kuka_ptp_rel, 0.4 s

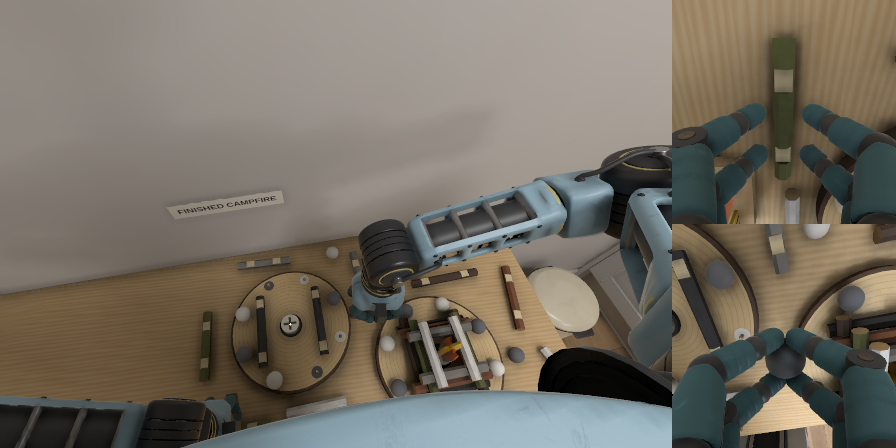R joints 71 45 -105 131 -120 79 12, 290 -116 892, 0 -1 -100, -19 -98 1, 0, tips 19 -7 130, 19 9 130, -19 9 130, -19 -6 130. L joints 55 56 -127 139 -157 70 101, 151 179 804, 0 0 -100, 100 -4 0, 26, tips 18 21 131, 19 -21 131, -19 -21 131, -19 21 131. Torso joints 775. Base. Camera 122 -13 1463, 54 -11 -84, -19 -98 0

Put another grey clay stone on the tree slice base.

R: PTP_REL {A1 -7.93, A2 -18.13, A3 -1.03, A4 -7.14, A5 -6.24, A6 4.13, A7 21.01}
R: GRIP(0.0)
L: PTP_REL {A1 -0.04, A2 -0.05, A3 -0.01, A4 -0.10, A5 -0.03, A6 -0.05, A7 0.02}
L: GRIP(25.3)
